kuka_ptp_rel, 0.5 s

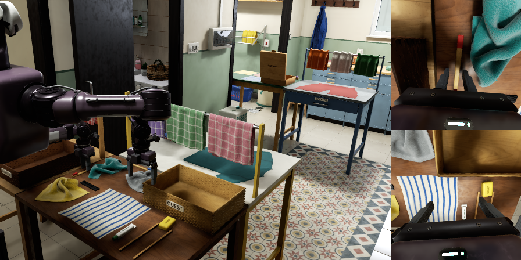R joints 97 59 -116 112 -70 -4 141, 417 -270 168, 0 0 -100, 0 -100 0, 110. L joints 21 2 3 68 -36 -88 27, 545 214 25, 0 0 -100, -9 -100 0, 32. Torso joints 836. Base. Camera -556 -1096 839, 81 48 -34, 52 -85 3

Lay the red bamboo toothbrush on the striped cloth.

L: PTP_REL {A1 0.13, A2 0.31, A3 -0.49, A4 -0.78, A5 0.32, A6 0.79, A7 0.02}
